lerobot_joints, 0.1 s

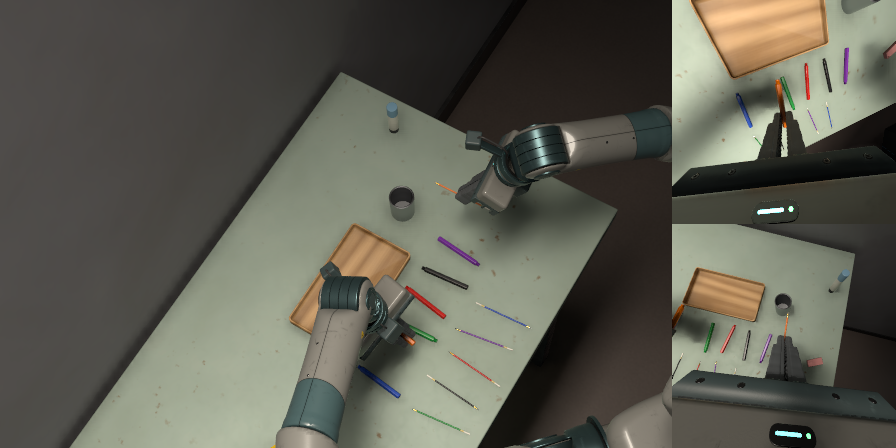R joints 99 -3 -65 88 -99 94 -137, 568 212 142, 28 35 -89, 74 -67 -3, 2. L joints 11 124 -2 126 -41 69 55, 373 384 92, 3 -30 -95, 51 -81 27, 9. Torso joints 454. Camera -234 492 1871, 43 -3 -90, -26 -96 -9
{"right_j1.pos": 99.3, "right_j2.pos": -3.0, "right_j3.pos": -65.1, "right_j4.pos": 88.5, "right_j5.pos": -99.2, "right_j6.pos": 94.2, "right_j7.pos": -136.7, "right_grip.pos": 2, "left_j1.pos": 11.0, "left_j2.pos": 124.4, "left_j3.pos": -2.5, "left_j4.pos": 126.2, "left_j5.pos": -41.3, "left_j6.pos": 68.8, "left_j7.pos": 55.2, "left_grip.pos": 7, "t1.pos": 453.8}

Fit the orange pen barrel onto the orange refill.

{"right_j1.pos": 102.1, "right_j2.pos": -3.2, "right_j3.pos": -60.1, "right_j4.pos": 91.6, "right_j5.pos": -106.0, "right_j6.pos": 87.4, "right_j7.pos": -132.3, "right_grip.pos": 0, "left_j1.pos": 19.0, "left_j2.pos": 117.8, "left_j3.pos": -1.4, "left_j4.pos": 126.1, "left_j5.pos": -43.2, "left_j6.pos": 67.0, "left_j7.pos": 47.6, "left_grip.pos": 0, "t1.pos": 453.3}
